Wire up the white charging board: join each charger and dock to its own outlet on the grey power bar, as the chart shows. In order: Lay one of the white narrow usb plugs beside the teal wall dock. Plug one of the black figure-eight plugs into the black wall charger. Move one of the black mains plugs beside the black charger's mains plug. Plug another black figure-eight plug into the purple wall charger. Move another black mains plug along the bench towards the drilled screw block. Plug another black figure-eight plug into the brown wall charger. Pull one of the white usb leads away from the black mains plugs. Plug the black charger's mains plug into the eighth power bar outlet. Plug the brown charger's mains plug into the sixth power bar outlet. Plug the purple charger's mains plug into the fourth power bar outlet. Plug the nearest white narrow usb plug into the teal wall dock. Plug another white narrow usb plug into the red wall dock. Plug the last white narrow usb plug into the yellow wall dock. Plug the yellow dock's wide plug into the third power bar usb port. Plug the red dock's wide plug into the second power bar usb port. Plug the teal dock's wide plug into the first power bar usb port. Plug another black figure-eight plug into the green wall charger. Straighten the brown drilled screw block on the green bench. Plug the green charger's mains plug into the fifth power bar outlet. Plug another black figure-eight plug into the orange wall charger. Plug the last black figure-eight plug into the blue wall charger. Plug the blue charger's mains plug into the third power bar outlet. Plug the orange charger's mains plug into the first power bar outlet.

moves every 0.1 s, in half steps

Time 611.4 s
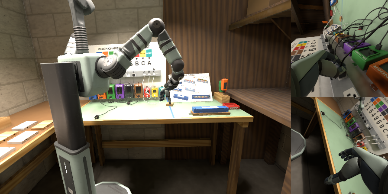C515 R531572477499600500448500585076t513495604i518583605m503584605r490584602e516467457 L396546629505575566400500507003t516466603i519456605m506445607r491464547e369462556

L498500497t497520502i501483501m499492499r500503506
L496498493t496521502i500482501m499490499r500502506
L495486484t496520501i500488500m499491499r500501505
L494474473t498508500m500496500
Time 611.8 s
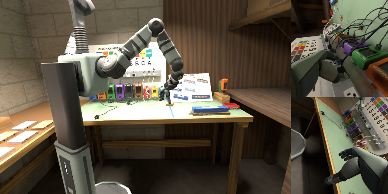C515 R530572477500600500447500585076t513495604i518583605m503584605r490584602e516467457 L395545627504575566400500506039t512487605i520437606m505435605r491466554e370460554

L485466462t500501500m500499500
L474464460m500501500
L458472465
L449482476
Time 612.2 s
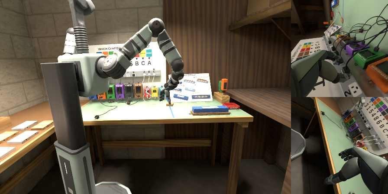C515 R530572476499600500448500585076t513495604i518583605m503584605r490584602e516467457 L390539620504574567400500506039t512487605i520436606m505435605r491466555e368455547

L464492488
hold
hold
hold
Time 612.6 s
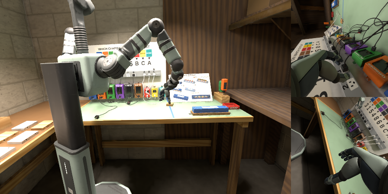C515 R530572477500600500448500585076t513495604i518583605m503584605r490584602e516467457 L386538619504575566400500506038t513486605i520436606m505435605r491466555e365454546

hold
L498498497
L495496496
hold
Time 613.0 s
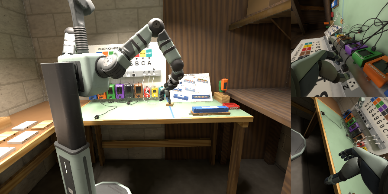C515 R530572477499600500448500585076t513495604i518583605m503584605r490584602e516467457 L386537619504575567400500506038t513486605i520436606m505435605r491466555e365454546

L496498498
hold
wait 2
Le489500498
Le468498492
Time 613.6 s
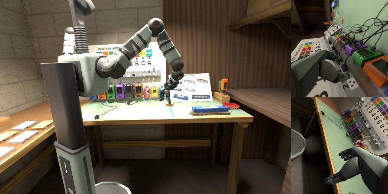C515 R530572477499600500448500585076t513495604i518583605m503584605r490584602e516467457 L386538619504575567400500506038t513486605i520436606m505435605r491466555e364454546

Le451498487
Le445500485
L501496483500496500500
L510492453499488498500
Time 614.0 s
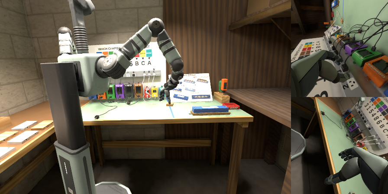C515 R530572477499600500448500585076t513495604i518583605m503584605r490584602e516467457 L386538619504575567400500506038t513486605i520436606m505435605r491466555e355453542

L524492442497478499500
L537496454494468499500
L545504478494462499500
L544510495494460499500
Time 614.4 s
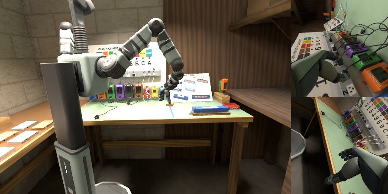C515 R530572476500600500448500585076t513495604i518583605m503584605r490584602e516467457 L392537609490576564401501484038t513486605i520436606m505435605r491466555e366447534

L539512501493460497500
L531512497495460496500
L526514488495460496500
L524514482495462496500
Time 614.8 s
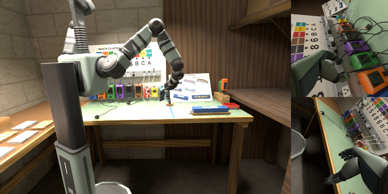C515 R530572477499600500448500585076t513495604i518583605m503584605r490584602e516467457 L398540609476579557408501460038t513486605i520436606m505435605r491466555e384446530

L522512479495462496500
L519514478495460496500
L515514479495460496500e561514470
L513516475495460496500e536510479
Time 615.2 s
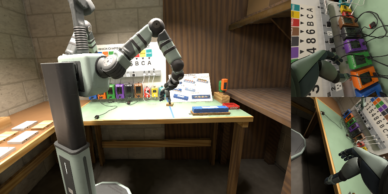C515 R531573477499600500448500585076t513495604i518583605m503584605r490584602e516467457 L403543604462581544425501434038t513486605i520436606m505435605r491466555e401449523

L510514475496460493500e522506486
L509514473496458493500e518508491
L509514473497458495500e513508499
L509514470498460494500e510508508
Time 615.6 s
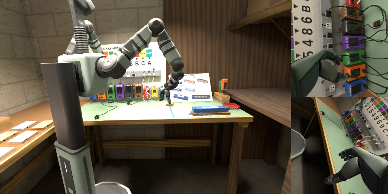C515 R530572477499600500448500585076t513495604i518583605m503584605r490584602e516467457 L405546598455584529447501415038t513486605i520436606m505435605r491466555e404450520

L509516470498460494500e507508515
L507516470497460495500e506508520
L504516469497460495500e503510527
L504514469498460494500e501510531
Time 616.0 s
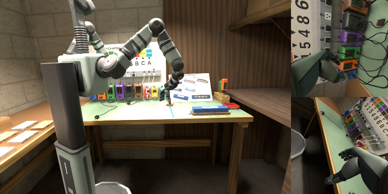C515 R531572477499600500448500585076t513495604i518583605m503584605r490584602e516467457 L407549591452586515473502404038t513486605i520436606m505435605r491466555e404451524

L504516469498462494500e501514535
L504516466498462494500e503518534
L503518465500460496500e512518523
L505518463500460496500
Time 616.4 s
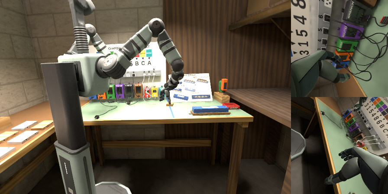C515 R530573477499600500448500585076t513495604i518583605m503584605r490584602e516467457 L409553585453588503497502400038t513486605i520436606m505435605r491466555e405454530

L504518462501460494500
L504520462500462493500
L500522460501462494500
L499524458500460496500
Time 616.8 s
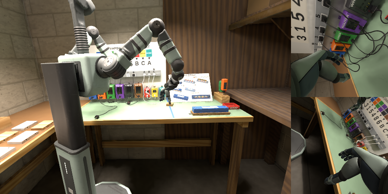C515 R530572477499600500448500585076t513495604i518583605m503584605r490584602e516467457 L410557576458590489529502404038t513486605i520436606m505435605r491466555e410457531

L501524457501460494500
L500526455501462494500
L499528451501462494500
L499532446501460494500
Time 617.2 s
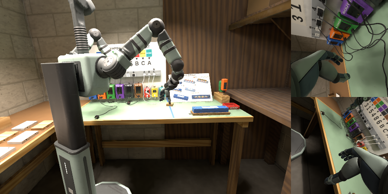C515 R530572477499600500448500585076t513495604i518583605m503584605r490584602e516467457 L411563566466592479555501416038t513486605i520436606m505435605r491466555e412461533

L497536440502460496500
L494540435502462496500
L492548429504462495500
L490556418504462495500
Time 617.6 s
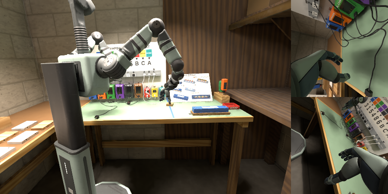C515 R530572477499600500448500585076t513495604i518583605m503584605r490584602e516467457 L411571553476593474576501435038t513486605i520436606m505435605r491466555e414466539

L489564412502464496500
L487568411502468496500
L487572413503470498500
L488578419503472498500
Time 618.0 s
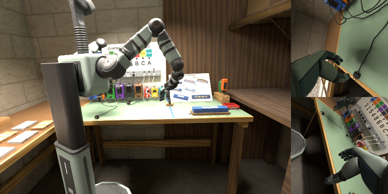C515 R530572477499600500448500585076t513495604i518583605m503584605r490584602e516467457 L410584536484594471588500452038t513486605i520436606m505435605r491466555e419478546

L490578433503478498500
L491572453503484498500
L492556472
L494528487
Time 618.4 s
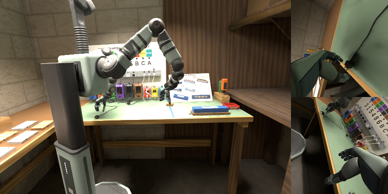C515 R530572477499600500448500585076t513495604i518583605m503584605r490584602e516467457 L408599524489595471594500465038t513486605i520436606m505435605r491466555e425493548

hold
hold
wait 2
L498500501
L498500504500498500500
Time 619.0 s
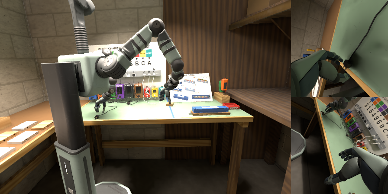C515 R530572477499600500448500585076t513495604i518583605m503584605r490584602e516467457 L408601523489595471594500465038t513486605i520436606m505435605r491466555e426494548

hold
hold
L497500499
hold
L494502499494500502500
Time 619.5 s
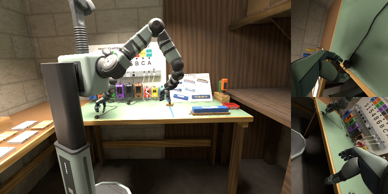C515 R530572477499600500448500585076t513495604i518583605m503584605r490584602e516467457 L408601524489595471594500466038t513486605i520436606m505435605r491466555e425494548

L488506500482500505500
L482510502474500507500
L479512504470502510500
L479512504470502510500
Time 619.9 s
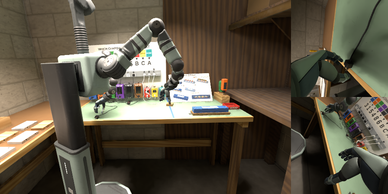C515 R530572477499600500448500585076t513495604i518583605m503584605r490584602e516467457 L406603524486590459594500466038t513486605i520436606m505435605r491466555e423496552

L481512503470500510500
L481512500470500510500
L479512501472500511500
L484518501477500508500
